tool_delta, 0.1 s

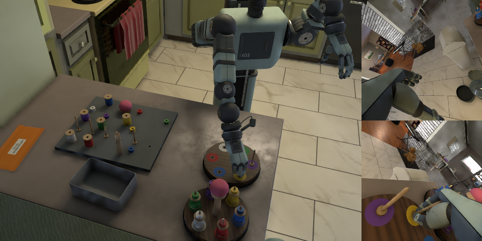R 197 870 741, 7 99 -8, 17 -10 -98, 0, tips 12 34 103, 13 49 105, 6 37 60, -8 34 54. L 514 629 993, 0 100 0, -38 0 92, 81, tips 13 10 103, 18 -89 104, 3 -89 105, -11 -90 102. Base. Camera 910, 0 66 75, 100 0 0

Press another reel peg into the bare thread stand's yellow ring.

R499500502502500500500t500500501i500497499m500500501r500500500 L502497501500500500500 B500500500
